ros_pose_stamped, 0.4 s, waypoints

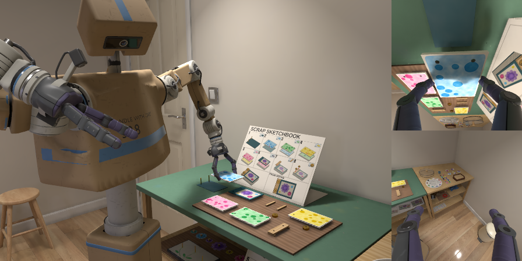R 318 -411 481, 80 28 -53, 40 -91 13, 126, tips 0 -74 146, 0 74 147. L 180 557 83, 37 -20 -91, 48 88 0, 85, tips 0 50 146, 0 -51 147. Base. Camera 638 -857 597, -39 90 -20, 92 39 -3
right_pose: {position: {x: 0.3178, y: -0.4115, z: 0.4814}, orientation: {x: -0.848, y: -0.213, z: -0.483, w: 0.042}}
right_gripper: {position: 0.1261}
right_thumb: {thumb_x: 0.0000, thumb_y: -0.0744, thumb_z: 0.1461}
right_index: {index_x: 0.0000, index_y: 0.0736, index_z: 0.1467}
left_pose: {position: {x: 0.1797, y: 0.5573, z: 0.0830}, orientation: {x: 0.243, y: 0.946, z: -0.054, w: 0.209}}
left_gripper: {position: 0.0846}
left_thumb: {thumb_x: 0.0000, thumb_y: 0.0505, thumb_z: 0.1460}
left_index: {index_x: 0.0000, index_y: -0.0507, index_z: 0.1468}
base: {forward: 0.0000, left: 0.0000, turn_left: 0.000}

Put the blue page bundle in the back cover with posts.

right_pose: {position: {x: 0.3176, y: -0.4114, z: 0.4815}, orientation: {x: -0.848, y: -0.213, z: -0.484, w: 0.042}}
left_pose: {position: {x: 0.1016, y: 0.5932, z: 0.0674}, orientation: {x: 0.243, y: 0.946, z: -0.055, w: 0.209}}
left_gripper: {position: 0.0699}
left_thumb: {thumb_x: 0.0000, thumb_y: 0.0380, thumb_z: 0.1455}
left_index: {index_x: 0.0000, index_y: -0.0322, index_z: 0.1459}
